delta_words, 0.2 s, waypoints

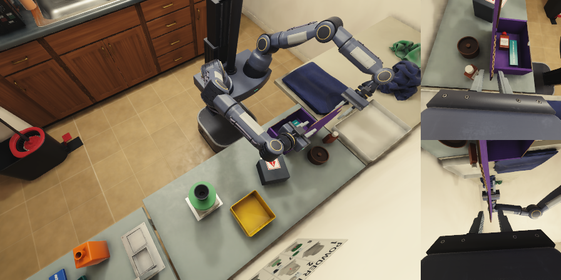R 393 690 398, 82 21 53, -55 0 84, 31. L 609 803 538, -55 76 -35, -55 0 84, 30. Base. Camera 956, -1 89 45, 100 1 0

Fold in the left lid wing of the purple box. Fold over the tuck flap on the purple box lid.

R right 0 L left 2 down 3 near 1 tipaway 0 B500500500
